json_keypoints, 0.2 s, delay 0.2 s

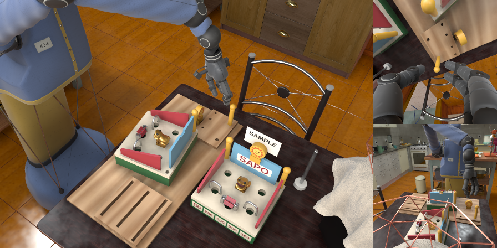R 833 173 213, 23 13 -97, -81 58 -11, 46, tips 0 -35 177, 15 33 178, -15 33 178. Base. Camera 1229 -756 1139, -34 58 -74, 84 54 3
{"arm": {"points": [805.2, 157.9, 328.4, 859.0, 154.1, 216.3, 806.1, 192.2, 208.8], "thumb": [0.0, -35.0, 176.7], "index": [15.2, 32.9, 178.4], "middle": [-15.2, 33.4, 178.1]}, "base": [0.0, 0.0, 0.000]}

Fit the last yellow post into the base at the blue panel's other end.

{"arm": {"points": [809.5, 171.5, 316.6, 871.7, 179.3, 209.1, 810.8, 200.9, 195.7], "thumb": [0.0, -35.1, 176.7], "index": [15.2, 33.1, 178.4], "middle": [-15.2, 33.5, 178.0]}}
